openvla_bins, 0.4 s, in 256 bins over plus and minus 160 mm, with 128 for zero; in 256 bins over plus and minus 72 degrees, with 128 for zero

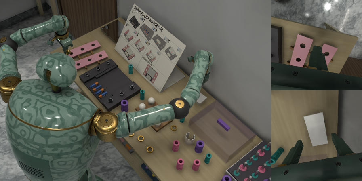R 317 -20 1721, 0 61 79, 71 -55 43, 72. L -385 -212 1843, -1 61 79, -62 -63 48, 0. Base. Camera 1438, 0 -61 -79

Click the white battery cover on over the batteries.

128 155 164 128 128 128 168 128 128 128 128 128 128 1 128 128 128
